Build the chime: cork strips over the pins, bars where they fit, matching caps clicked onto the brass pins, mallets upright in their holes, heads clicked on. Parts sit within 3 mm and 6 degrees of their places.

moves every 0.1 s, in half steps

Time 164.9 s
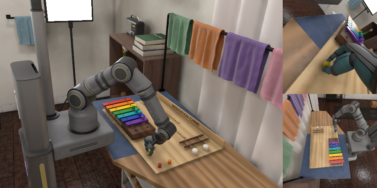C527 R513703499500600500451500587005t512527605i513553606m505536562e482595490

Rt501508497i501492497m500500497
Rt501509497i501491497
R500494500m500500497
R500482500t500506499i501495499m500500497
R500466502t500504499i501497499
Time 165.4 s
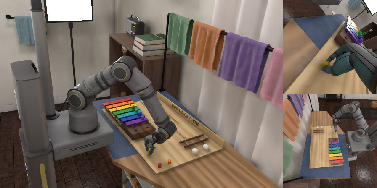C527 R513702499500600500451500587004t513528604i513552605m505537558e482594491

R498444510500496500500m500500498
R494428523500494500500i500496499
R488418549500490500500
R481420576500486500500
R475430599500484500500i501495499
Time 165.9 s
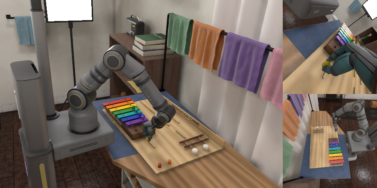C527 R510686509501600500446501584004t513528604i513553605m505537557e474585496

R472442613500482502500t500505499i501494499
R470454620501482502500t500506498i501493498m500500499
R471464625501480502500t500507498i501492498
R470472627502480500500t500506498i501493498m500501498
R470478629500480500500t500504499i500496499
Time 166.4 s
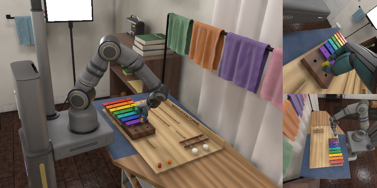C527 R503677535500600500434500575004t513528604i513552605m505537555e466578506

R467484630500480500500m500500501
R467488630502480500500
R467492630502480500500
R468496628502480500500t500506498i501495498
R468500628502480500500i501494498
